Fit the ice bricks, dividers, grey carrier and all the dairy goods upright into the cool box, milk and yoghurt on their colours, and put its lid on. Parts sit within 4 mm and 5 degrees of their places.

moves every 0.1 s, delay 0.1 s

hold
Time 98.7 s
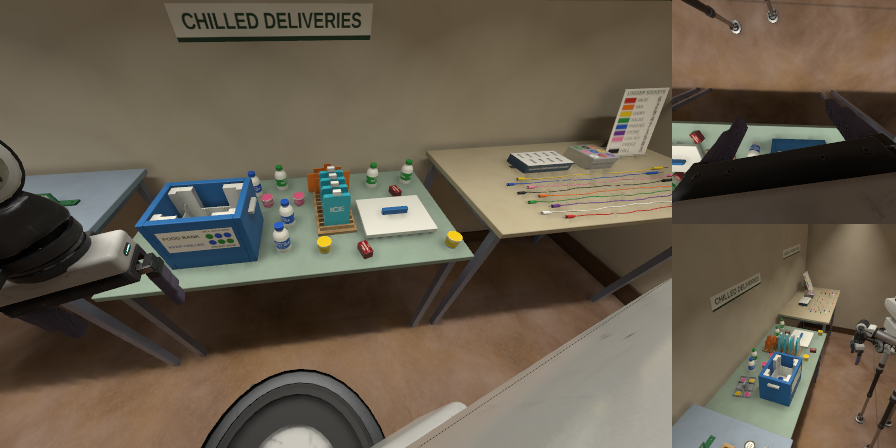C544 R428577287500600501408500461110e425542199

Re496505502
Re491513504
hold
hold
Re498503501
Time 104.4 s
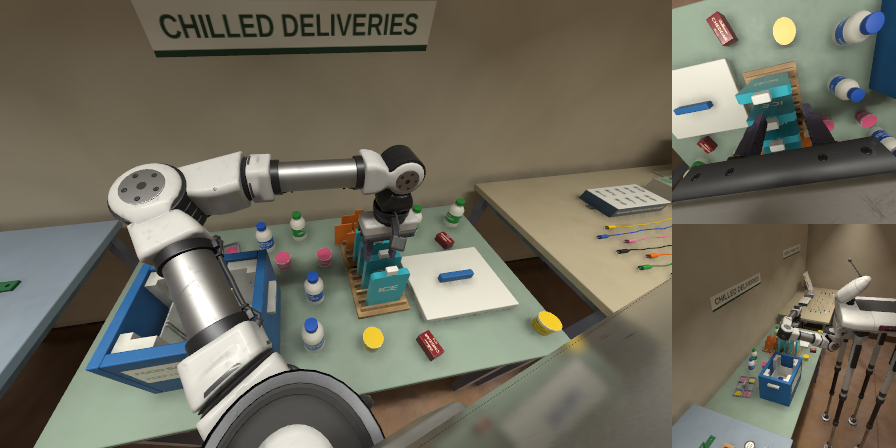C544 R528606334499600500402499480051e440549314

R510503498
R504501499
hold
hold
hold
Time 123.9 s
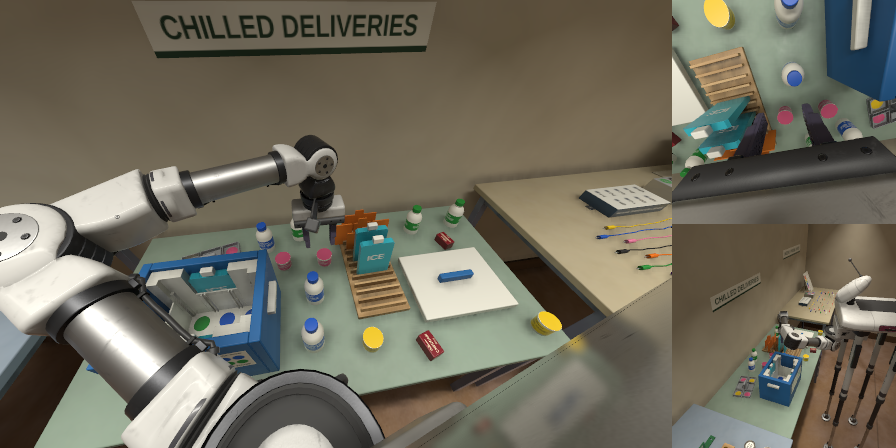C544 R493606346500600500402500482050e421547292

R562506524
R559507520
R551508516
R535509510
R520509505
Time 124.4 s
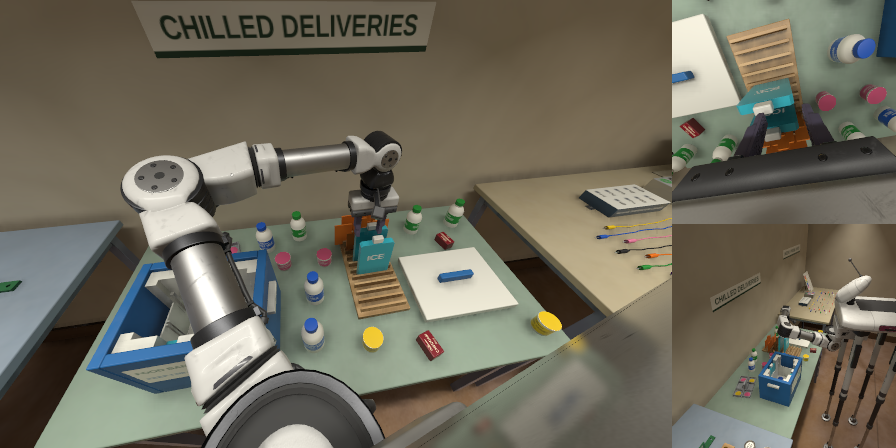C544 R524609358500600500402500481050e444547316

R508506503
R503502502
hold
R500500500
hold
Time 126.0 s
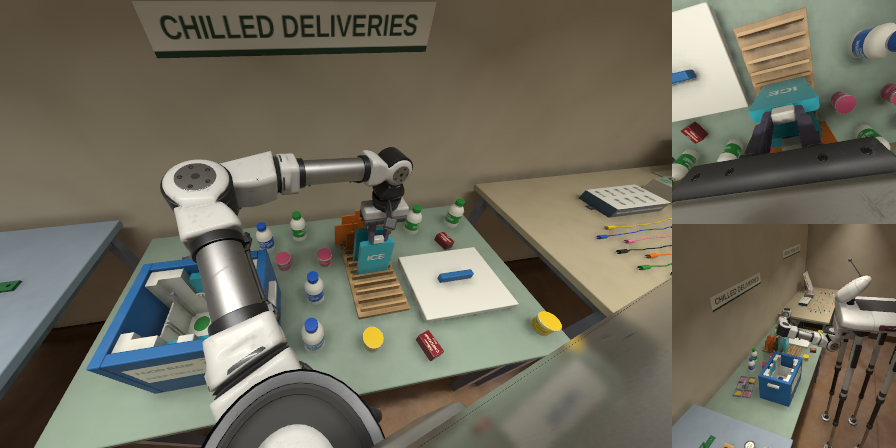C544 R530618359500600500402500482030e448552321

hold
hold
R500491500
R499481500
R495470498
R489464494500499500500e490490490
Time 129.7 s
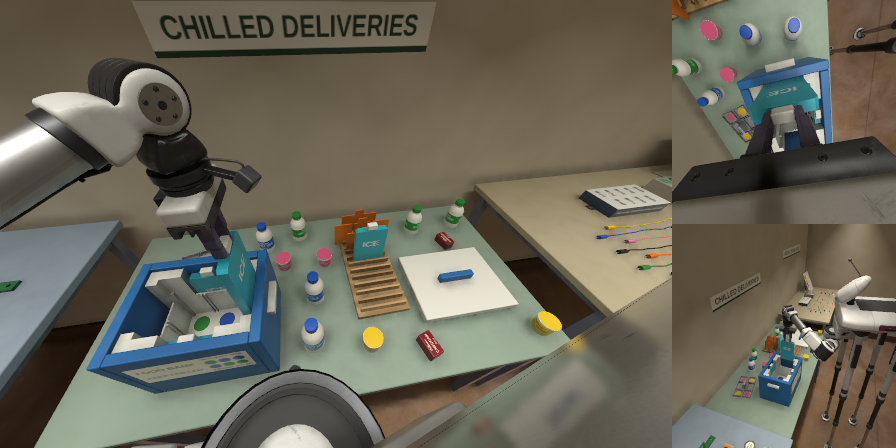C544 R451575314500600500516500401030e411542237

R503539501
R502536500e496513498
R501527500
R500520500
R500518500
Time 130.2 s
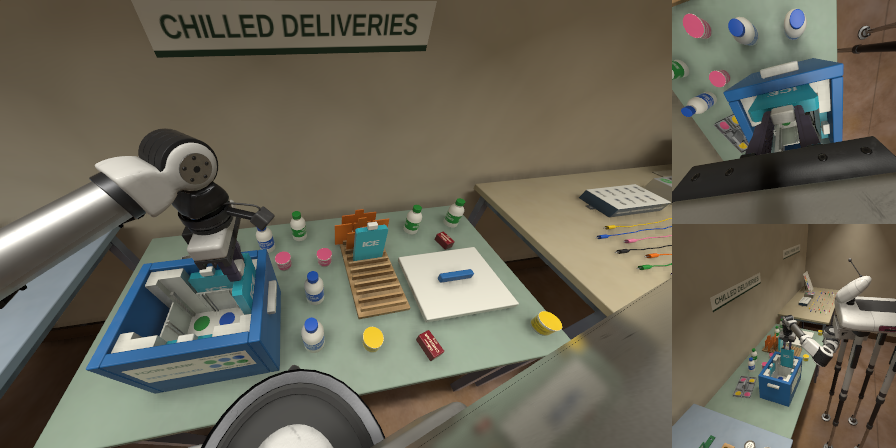C544 R452592315500600500516500401030e408549237

R500524499
R500532500
R500539500
R500540500
R500531499
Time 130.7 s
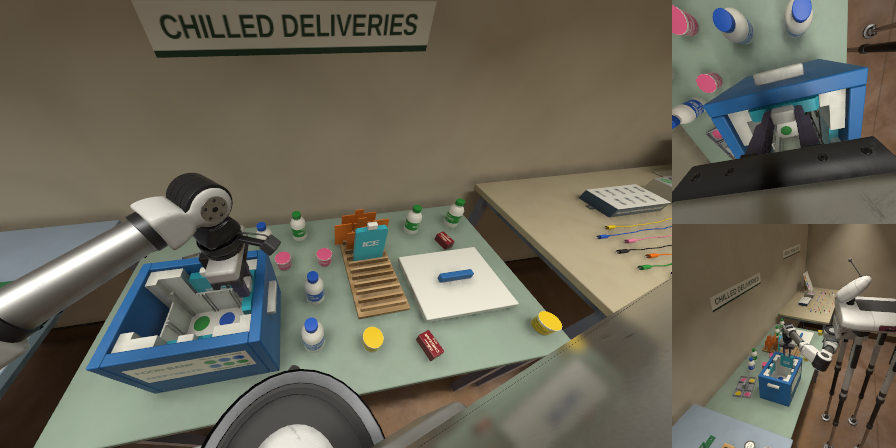C544 R452609315500600501516501401030e406556236

R500519500
R500509500
R500504500500500500513
hold
hold
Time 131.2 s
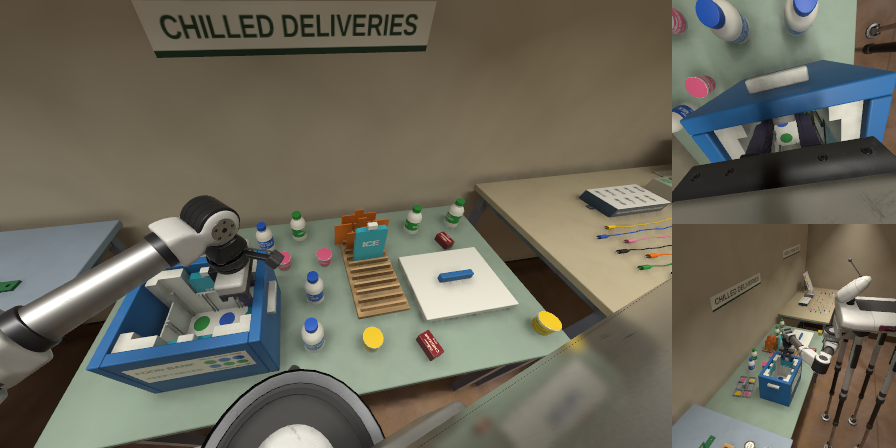C544 R451617315500600501517500401030e405561237

hold
hold
hold
hold
hold
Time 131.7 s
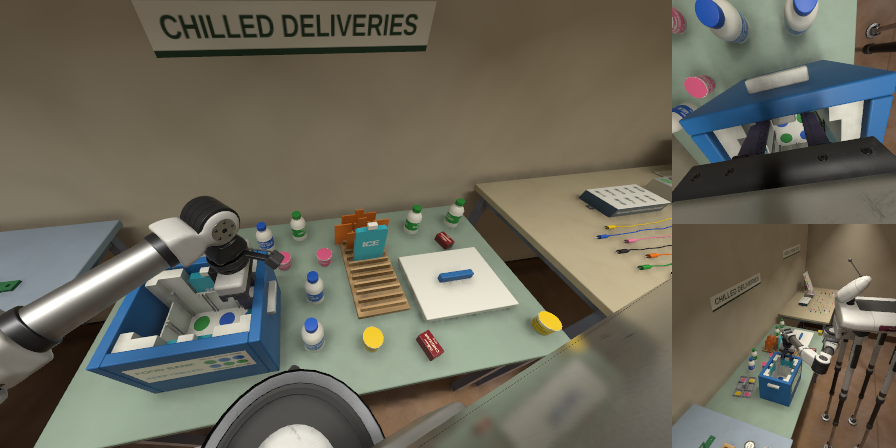C544 R451617315500600501517500401043e405561237

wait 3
R500490500
R500481500500500500507
R502474501
R505472504500501500500
R515478511500502500500
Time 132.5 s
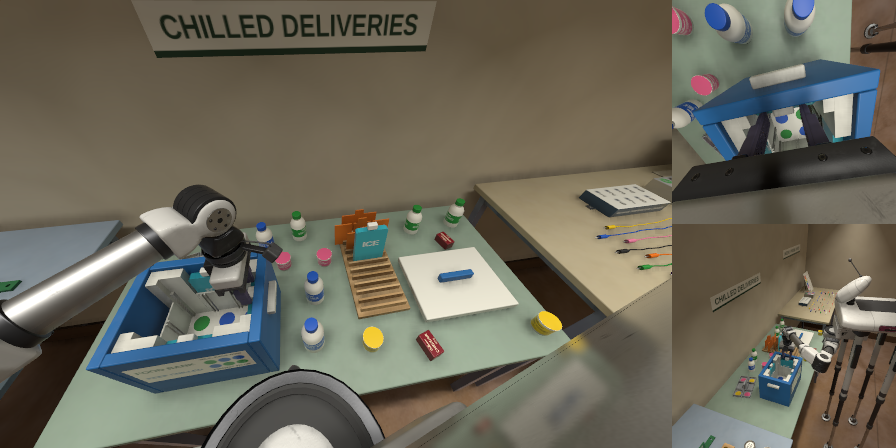C544 R452610315500600501516501401043e406557237

R527487520500506500500
R538495529500514500500
R545500534500522500500
R548503534500528500500
R546504533500532500500
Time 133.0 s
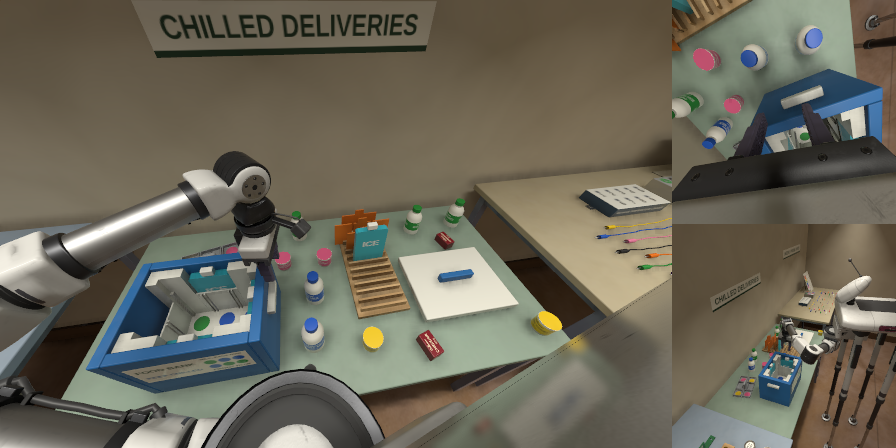C544 R467604326500600500497500400050e407552258

R544505533500534500500
R544505533500534499500
R545504532500534499500
R545504532500534500500
R544504532500534500500
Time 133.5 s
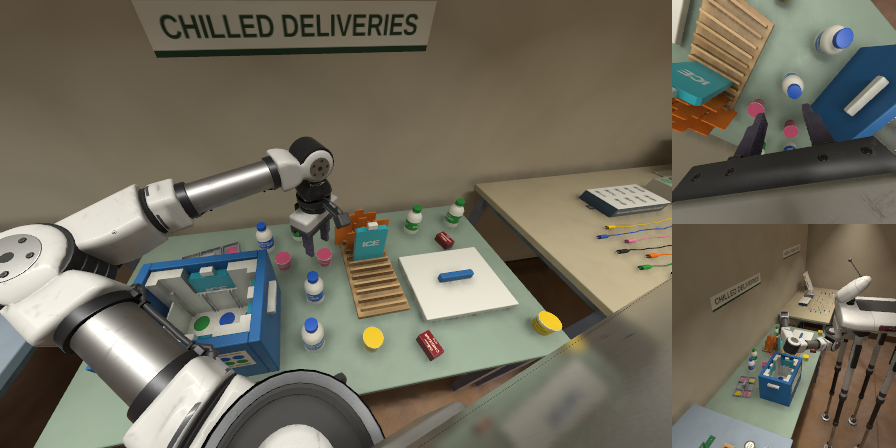C544 R491606344501600500440500420050e418554291

R544504533500534500500
R546505534501533500500
R547506534501530499500
R544506532500522499500
R538507528500513500500
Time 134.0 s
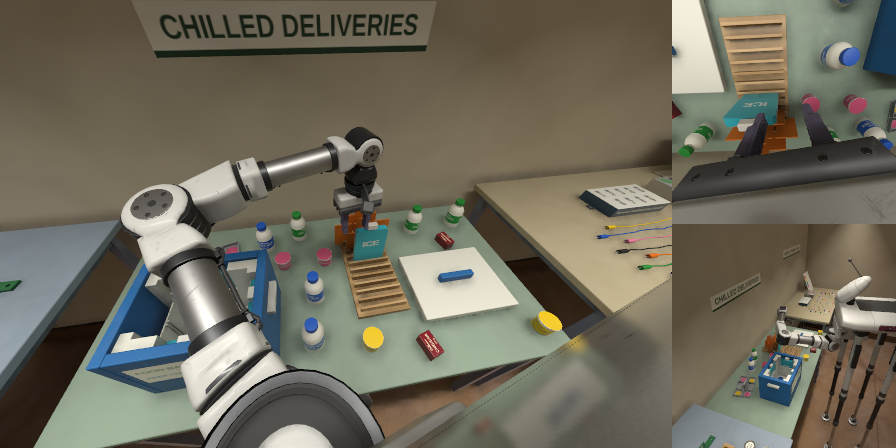C544 R515608362500600499405500469050e438559316

R526508519501506500500
R514508510
R505505505
hold
R500501501
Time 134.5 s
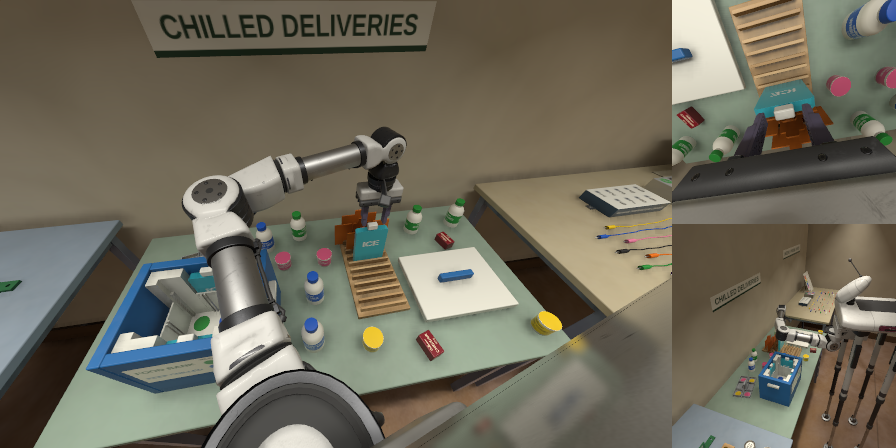C544 R528612371500600500402500481050e450561325

R500500500
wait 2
R500506500500501500500
R500512500
R500514500
R500512500500500500471
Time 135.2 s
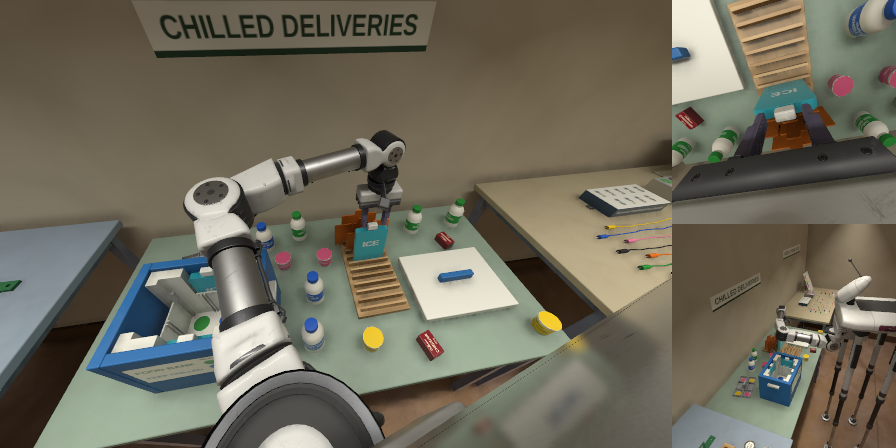C544 R528614371500600500402500482050e450562325

R500508500
hold
R500501500
hold
hold
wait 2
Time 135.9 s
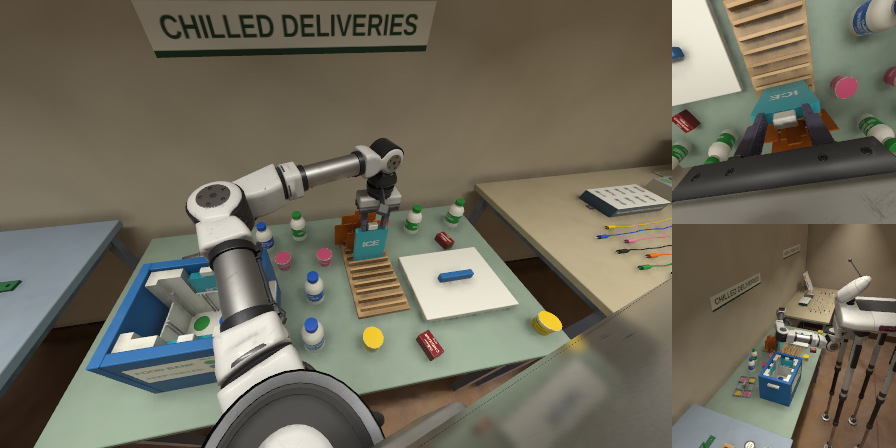C544 R528618371500600500402500482050e450564325

hold
hold
hold
R500490500
R499480499
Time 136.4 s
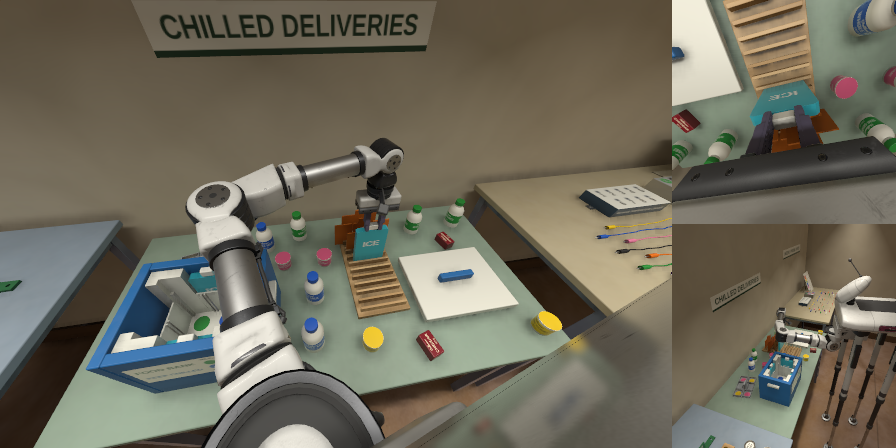C544 R528618371500600500402500482030e450564325

R495470497
R488464494
R475460488500498500500
R462459482500496500500
R455460478500493500500
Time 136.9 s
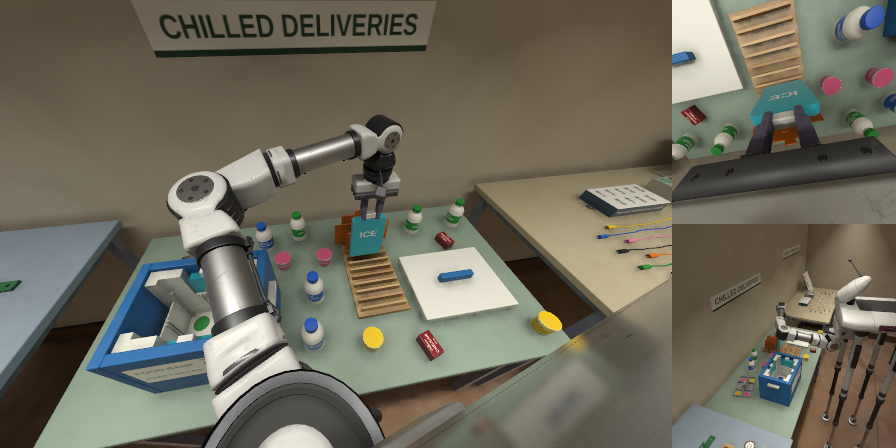C544 R522603368500600500402500481030e446556321

R453462477500489500500
R452463477500486500500
R452463476500483500500
R452463476500480500500
R452463476499479501500
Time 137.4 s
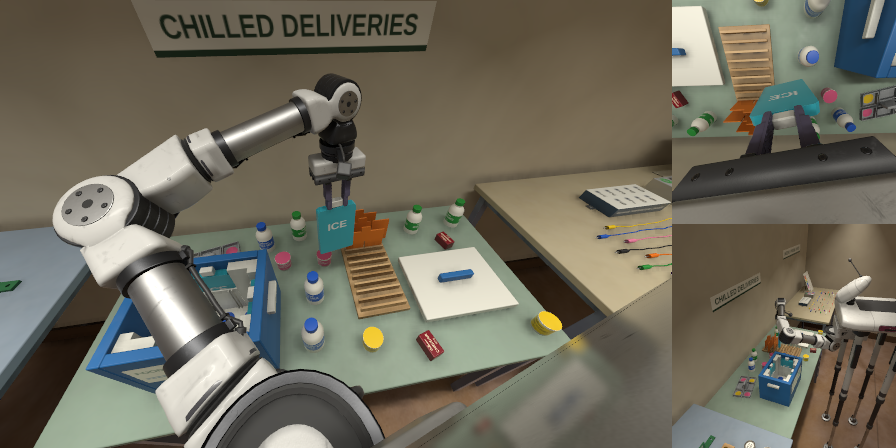C544 R498583356501600500408501461030e428547302

R452464477499478500500
R454466478500479500500
R459473480500481500500
R464481482500483500500
R460490481500482500500
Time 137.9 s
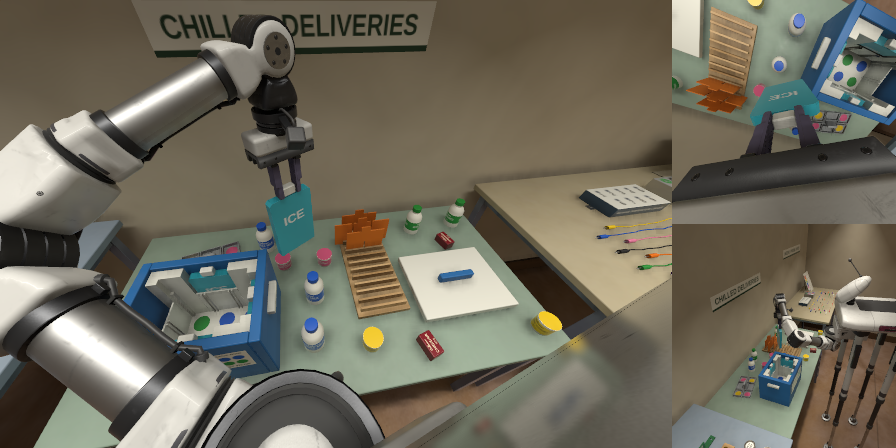C544 R474566344500600500429500430030e418540281

R453496477500479500500e485500456
R447500473500476500500e486502450
R444500472499475500500e488504449
R443499472499474500500e496494445
R443498471500474501500e502489444
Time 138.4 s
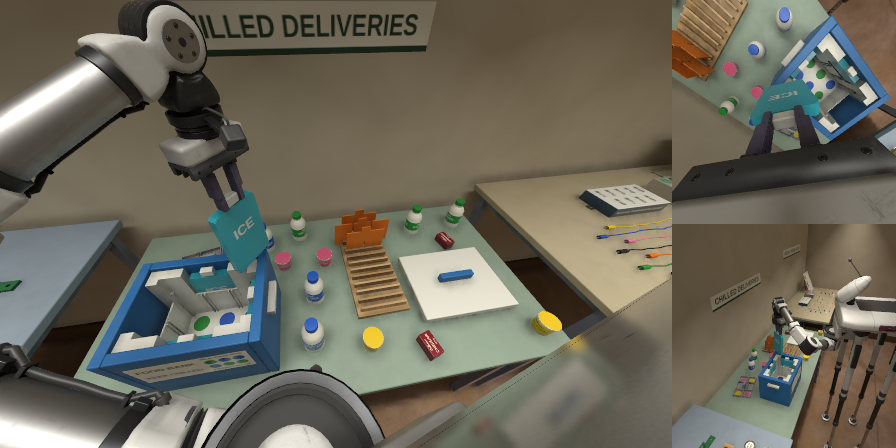C544 R449564331501600500462500408030e411541257

R443499471500475501500e503495451
R443499471500476500500e502503460
R443500472499480500500e501507466
R444500472499484500500e501507472
R448501474500489500500e504501475
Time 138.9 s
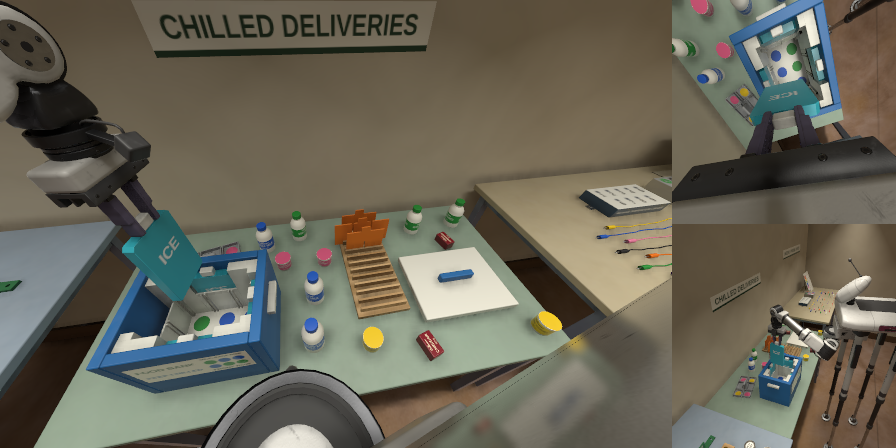C544 R419563316501600500505500400030e412540233

R455502478500494500500e505499480
R469503485500497501500e506496486
R483503491e504497492
R492502496e502499496
R497501499e500500499
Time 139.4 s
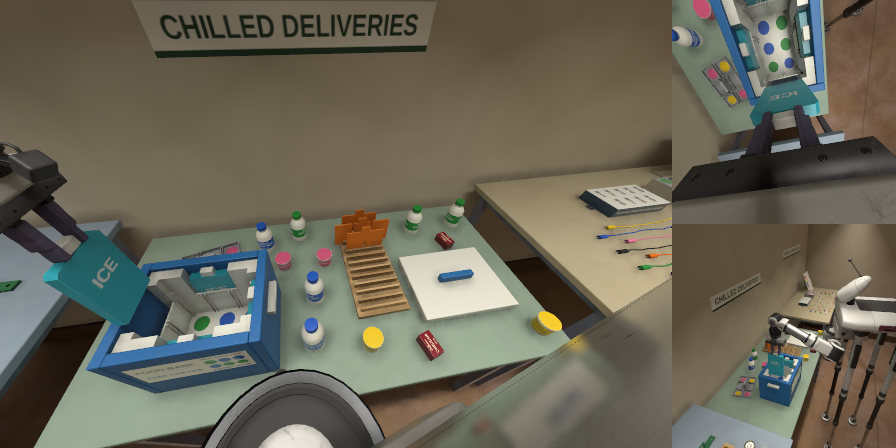C544 R398565306501600500517500401030e414540223

hold
hold
hold
hold
R501505500
R501511500
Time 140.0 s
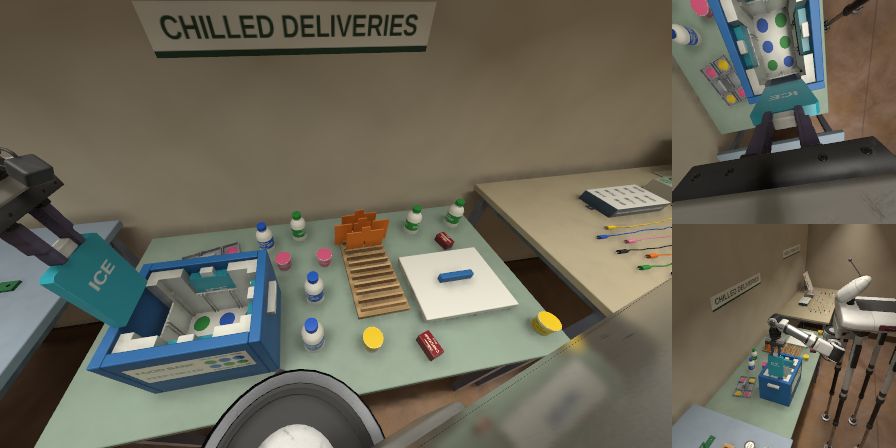C544 R398566306501600500517500401030e414541223

R501515500
R500516500
R499519500
R499524500
R498533500
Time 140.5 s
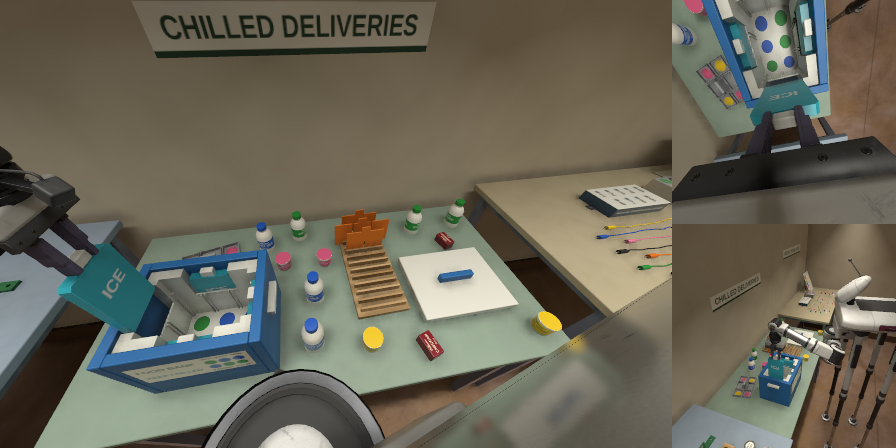C544 R398574306501600500517500401030e413545221

R498539499
R499535499
R500526500
R500520500
R500518500
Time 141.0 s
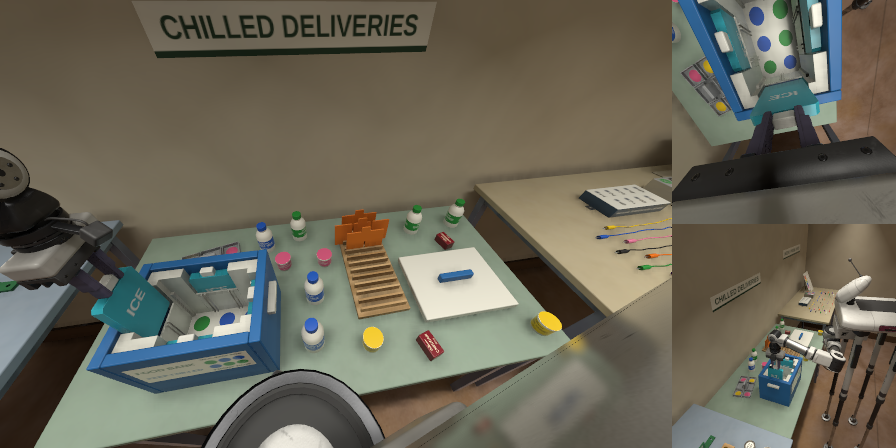C544 R397592306501600500517500401030e411554219

R500524500
R501532500
R501539500
R501540500500501500500
R501531500
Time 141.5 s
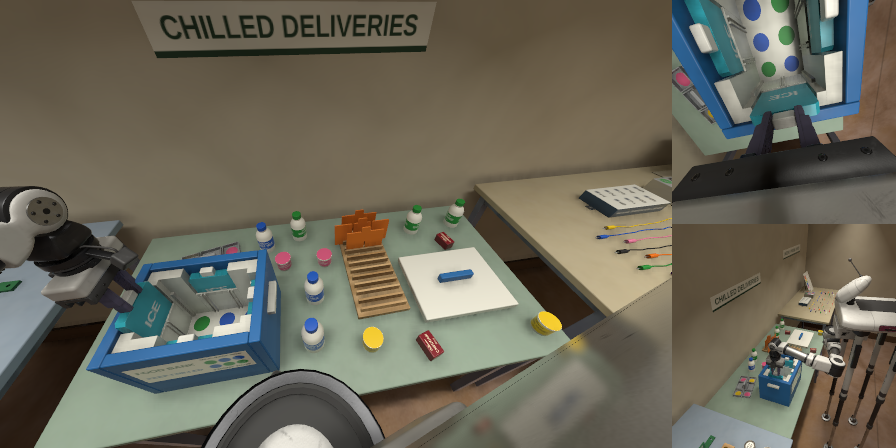C544 R397607306501600500517500401030e409561217

R500519500500500500500
R500509500
R500504500500500500513
R500501500
R500500500
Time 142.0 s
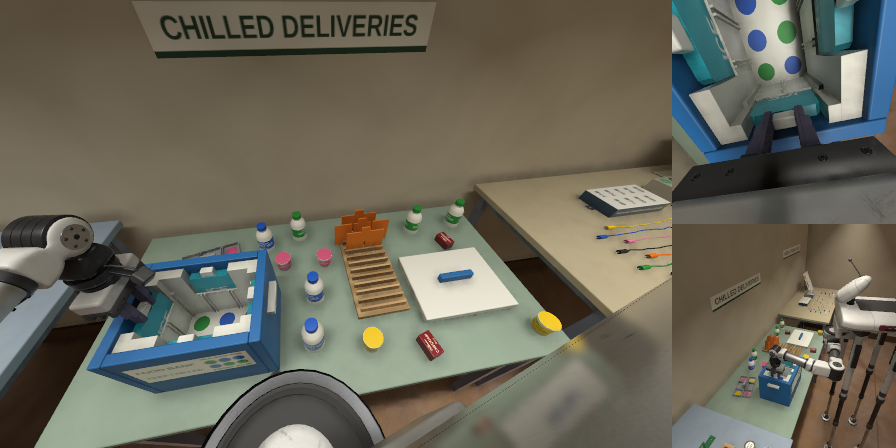C544 R397617306500600500516500401030e409566217

hold
hold
hold
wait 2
R500490500
R501479500500500500481
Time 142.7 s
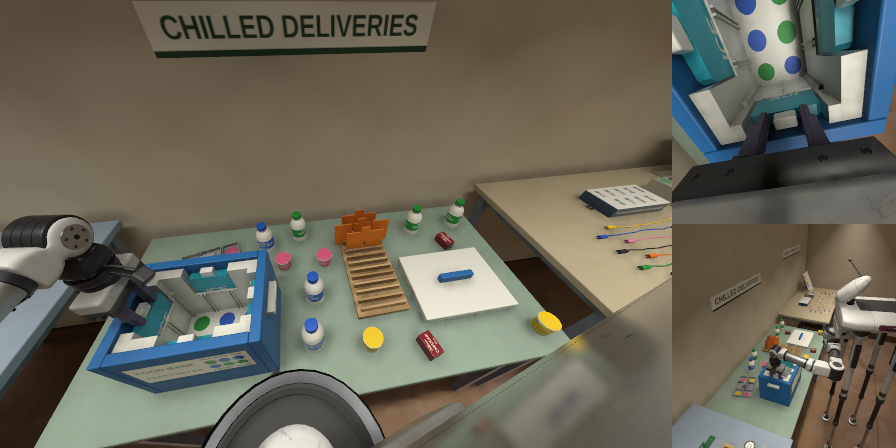C544 R397617306500600500516500401043e409566216

R503472502
R508471506
R521477515
R534486524
R546495533
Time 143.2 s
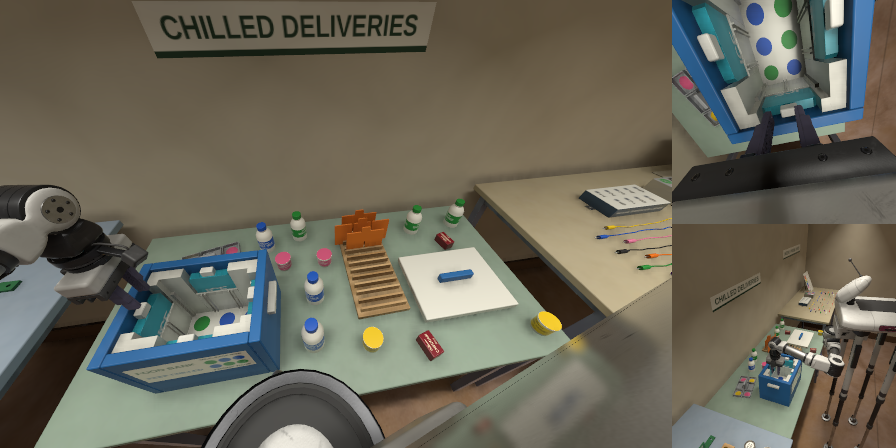C544 R401604309500600500516500401024e409560220

R553500538
R555501539500499500500e496487544
R555502538
R555502538
R556502539501500500500
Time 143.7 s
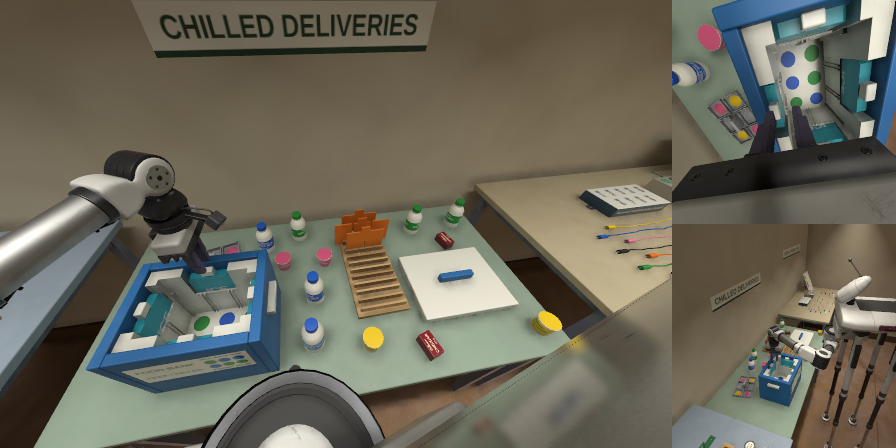C544 R428603328500600499517499401024e406553241

R556502539
R555503539500499500500
R554505539500499500500
R554508538
R554511538501500500500
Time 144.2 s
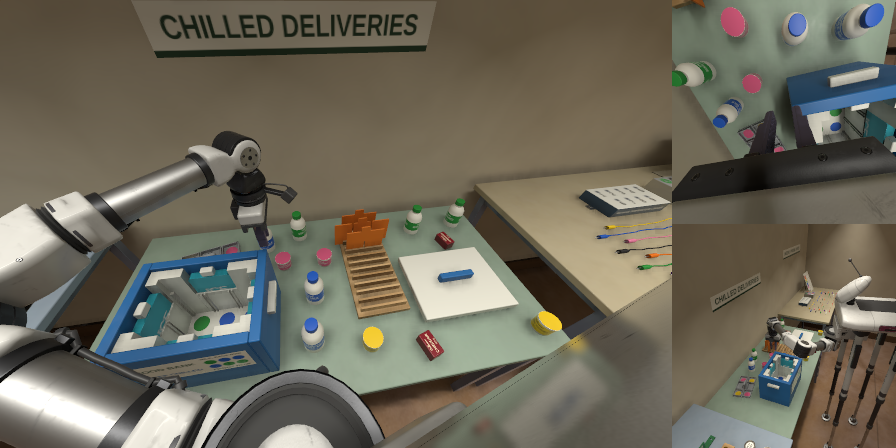C544 R458605349500600499518499402024e411549271

R554514538
R554516538
R554518537501499500500
R553518537
R553517537
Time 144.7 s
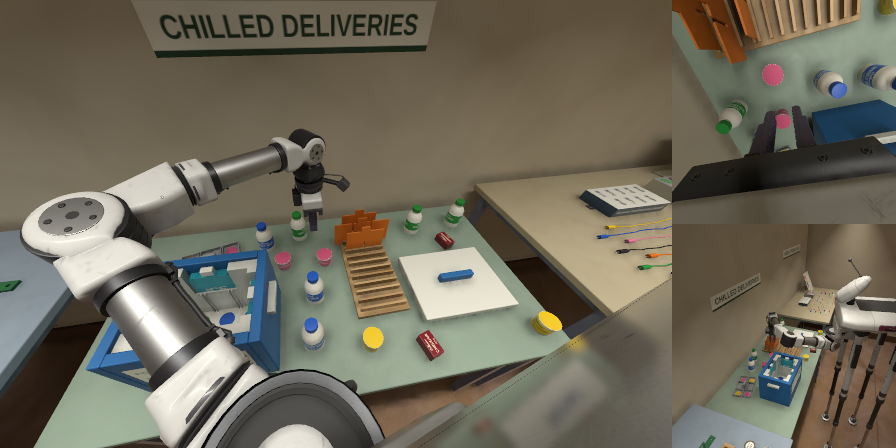C544 R487612369500600499519499402024e426551301

R553517538
R552518537
R548518535
R542518530
R529515521
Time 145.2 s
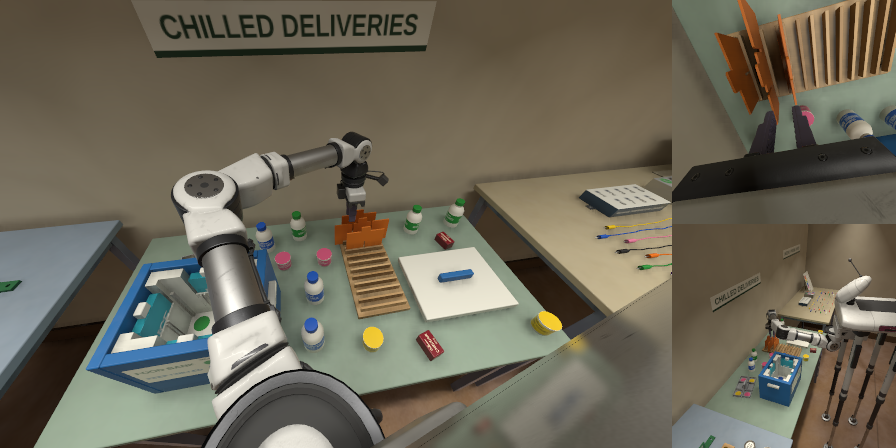C544 R514621388500600499519499402024e450558324

R515512512
R505507506
R502504503
hold
hold
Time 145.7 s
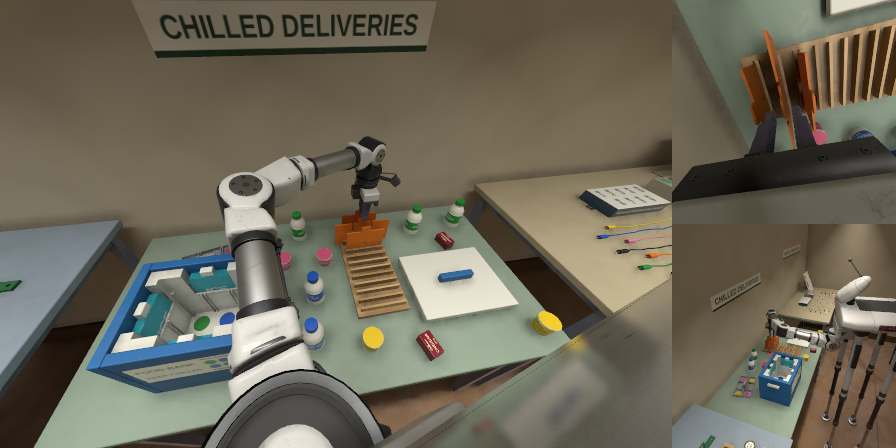C544 R523627394500600500519500402024e460562330

hold
R500507500
R502515501
R502518501
R501514500500500501476
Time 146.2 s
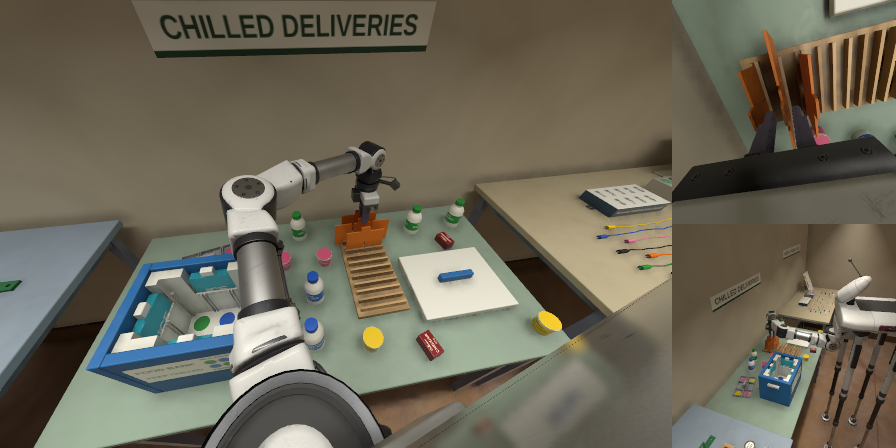C544 R524631395500600500519500402024e460564330

R499509500
hold
R500501500
hold
R500500500
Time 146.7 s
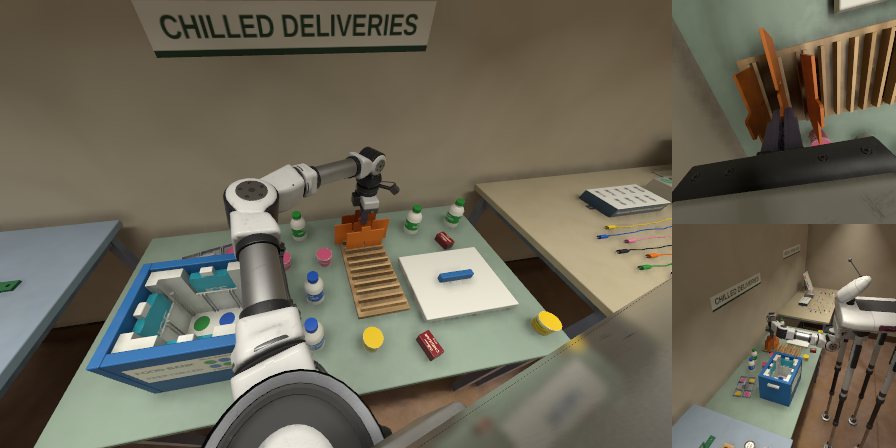C544 R524634395500600500519500402004e461566331

hold
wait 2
R500490500
R500478500
R498462498
R495451496
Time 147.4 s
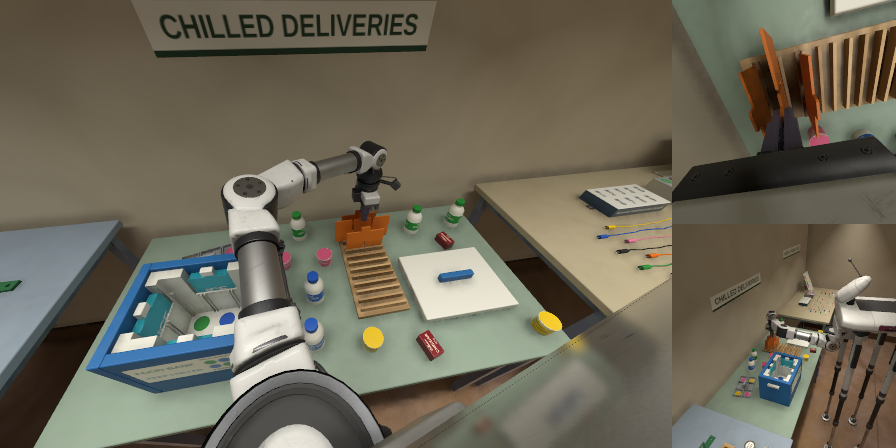C544 R524628395500600500519500402004e461564330

R490443492
R485441488
R475447480
R467456472
R459466466
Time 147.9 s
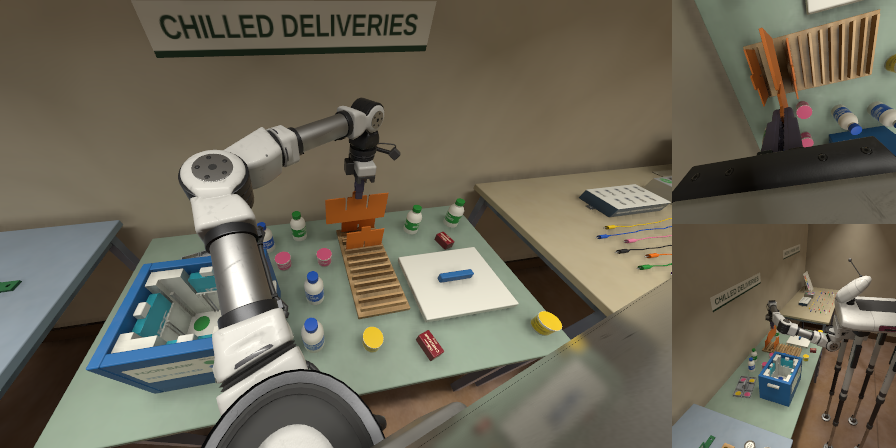C544 R515600387499600500519501402004e454549323

R455474462
R453478461
R452479460499501500500
R452479460
R452480460
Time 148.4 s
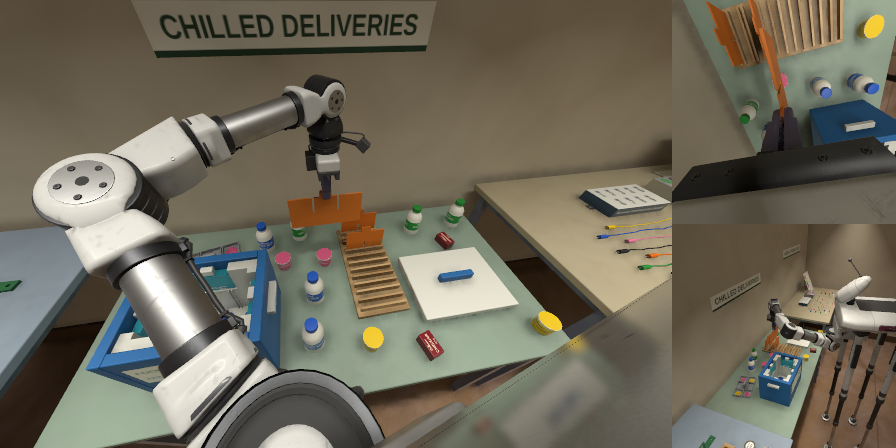C544 R491586367499600501518501402004e433540303

R451482459
R450486459
R450491458
R450495458
R450497458500501500500
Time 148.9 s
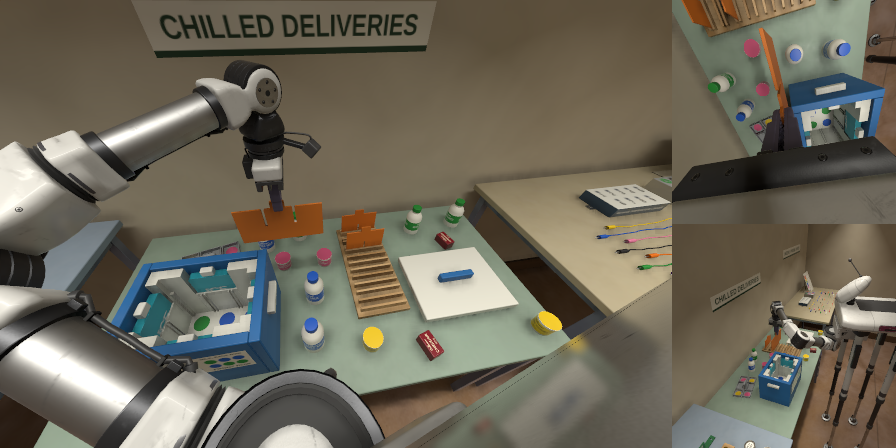C544 R466579345499600501518501402004e416540276

R449498458
R449498457
R449499458499500500500e494507440
R450500459e501500440
R453502461e506498442
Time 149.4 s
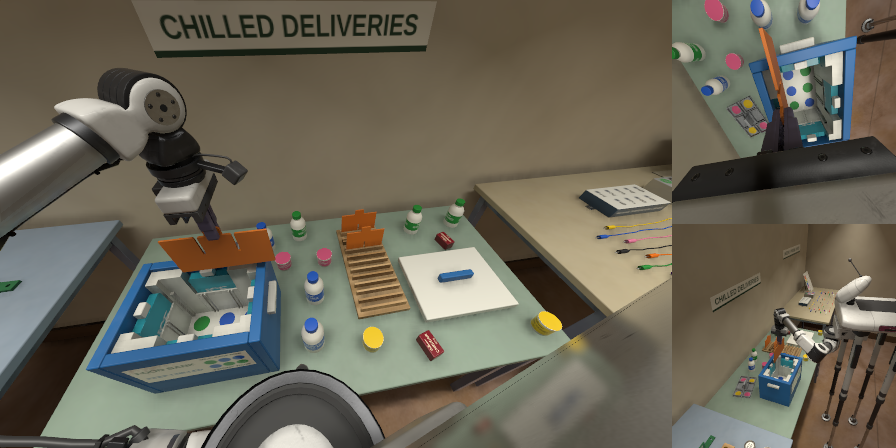C544 R439578323498600501517501401004e408546245

R463508468e509497453
R474516477e506503467
R486528488
R495539497
R500547500
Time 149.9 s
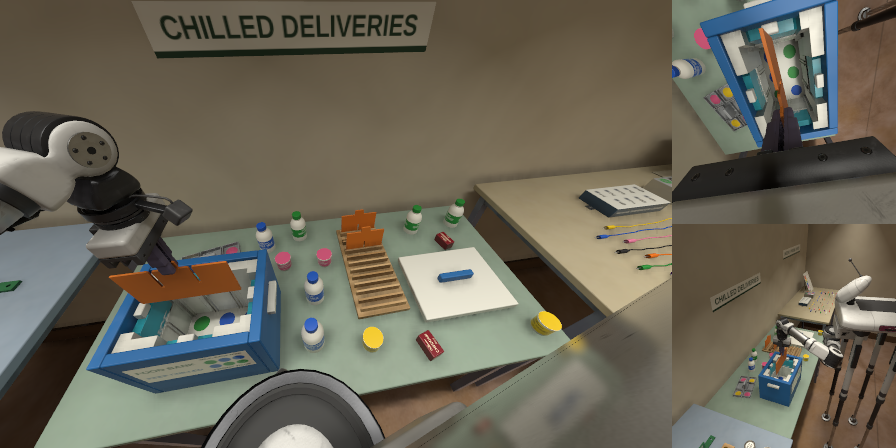C544 R424587311498600500517501401004e411548224

R501548500
R500536500
R500522500
R500511500
hold
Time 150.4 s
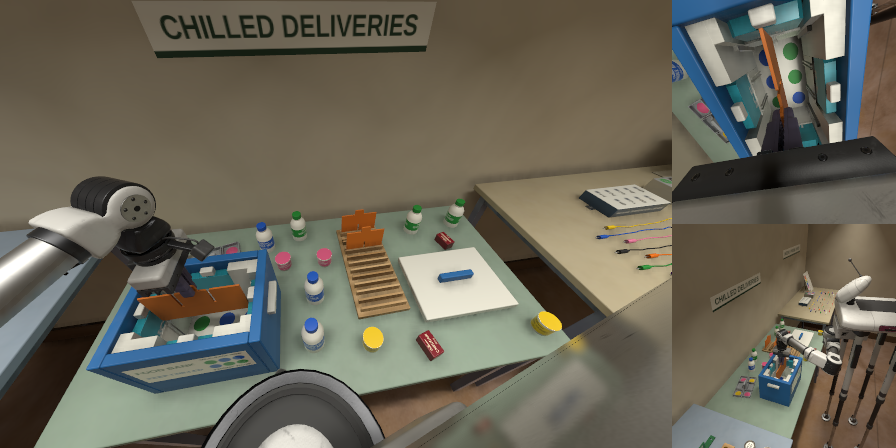C544 R424606311498600500517500401004e408558222

R500501500
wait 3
R500500500
R501502499
R502504498
R501505499
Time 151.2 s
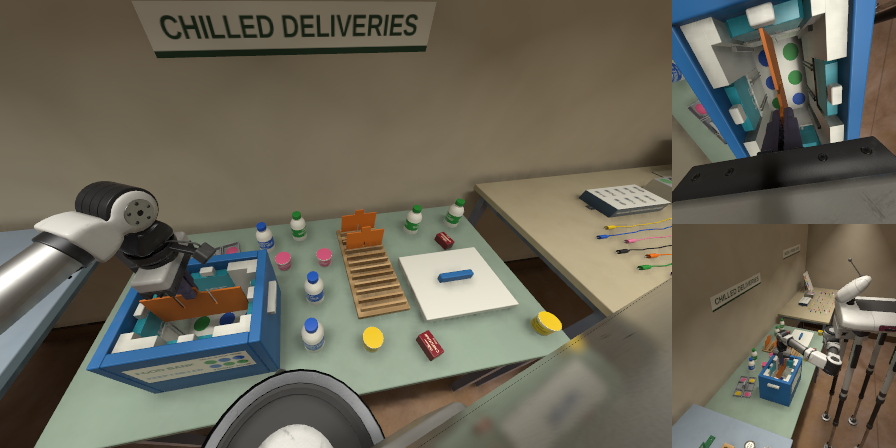C544 R425607310498600500517501401004e408559222

R500505500
R500505500
R500504500
hold
R500500500
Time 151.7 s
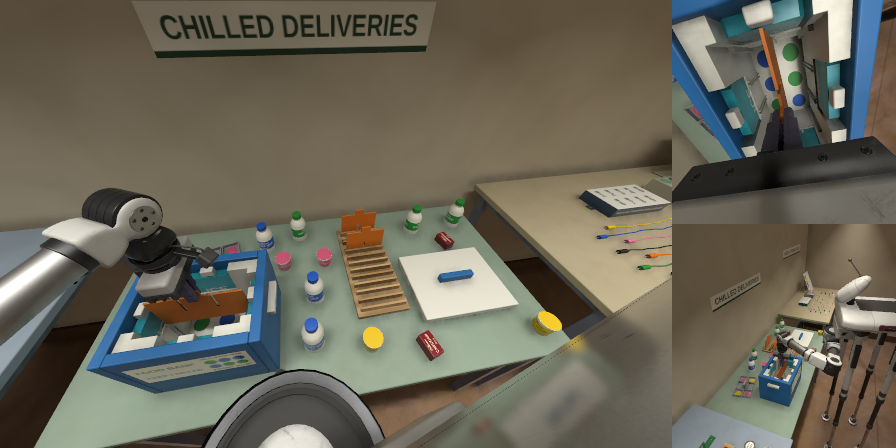C544 R425609310498600500517501401004e408560222

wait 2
R500508500
R500518500
R500528500
R500534500
R501537500501501500500
